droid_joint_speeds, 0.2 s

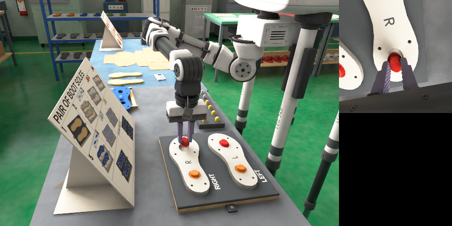R joints 23 108 -85 125 -72 84 11, 526 254 68, 0 0 -100, 100 1 0, 20. Torso joints 575. Base. Camera 698 886 510, -17 -86 -48, -98 18 2

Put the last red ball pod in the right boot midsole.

[-0.02, -0.07, -0.16, 0.04, -0.15, -0.10, 0.07, 1.00, 0.000, 0.000, 0.000, 0.00]
